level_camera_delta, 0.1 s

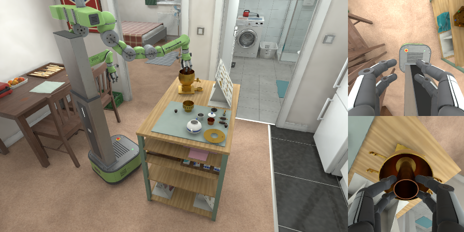R 102 712 1707, 9 99 4, -39 0 92, 39, tips 19 -27 145, 18 28 146, -18 27 146, -18 -26 146. L -601 854 1790, 0 100 0, 76 0 -66, 40, tips 18 28 146, 18 -28 146, -18 -28 146, -18 28 146. Base. Camera 1794, -1 58 81, 100 2 0

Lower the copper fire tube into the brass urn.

R500500500500500500517t499491501i500509501m500510501r500490501 L500500500500500500499t500500500i500500500m500500500r500500500 B500500500
